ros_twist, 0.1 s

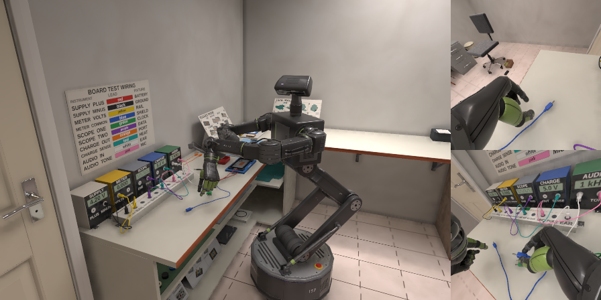R 514 44 107, 28 76 -59, 87 -46 -18, 0, tips 15 37 124, 16 59 126, 7 45 63, -10 43 56, -22 42 51. L 603 209 86, 39 -4 -92, 6 -100 7, 10, tips 15 -29 125, 15 -64 125, 7 -43 74, -10 -40 66, -21 -39 60. Base. Camera 817 1339 665, -27 -91 -32, -96 29 -2

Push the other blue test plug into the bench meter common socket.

right_twist: {linear: {x: -0.002, y: -0.009, z: 0.002}, angular: {x: 0.00, y: 0.00, z: 0.00}}
right_gripper: {position: 0.000}
right_thumb: {thumb_x: 0.000, thumb_y: 0.000, thumb_z: 0.000}
right_index: {index_x: 0.000, index_y: 0.000, index_z: 0.000}
right_middle: {middle_x: 0.000, middle_y: 0.000, middle_z: 0.000}
right_ring: {ring_x: 0.000, ring_y: 0.000, ring_z: 0.000}
right_little: {little_x: 0.000, little_y: 0.000, little_z: 0.000}
left_twist: {linear: {x: -0.002, y: -0.008, z: 0.003}, angular: {x: 0.00, y: 0.00, z: 0.00}}
left_gripper: {position: 0.010}
left_thumb: {thumb_x: 0.000, thumb_y: 0.000, thumb_z: 0.000}
left_index: {index_x: 0.000, index_y: 0.000, index_z: 0.000}
left_middle: {middle_x: 0.000, middle_y: 0.000, middle_z: 0.000}
left_ring: {ring_x: 0.000, ring_y: 0.000, ring_z: 0.000}
left_little: {little_x: 0.000, little_y: 0.000, little_z: 0.000}
cmd_vel: {linear: {x: 0.000, y: 0.000}, angular: {z: 0.00}}
